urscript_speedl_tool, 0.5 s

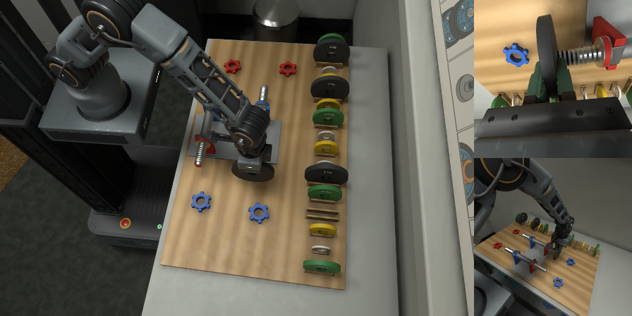R -25 875 429, -1 100 0, 15 0 99, 14. Base. Camera 1006, -7 89 46, 100 7 0

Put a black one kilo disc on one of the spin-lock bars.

speedl(in_tool([0.001, 0.077, 0.000, 0.00, 0.00, 0.00]), a=5)
rq_move(255)
set_base([0.000, 0.000, 0.000])
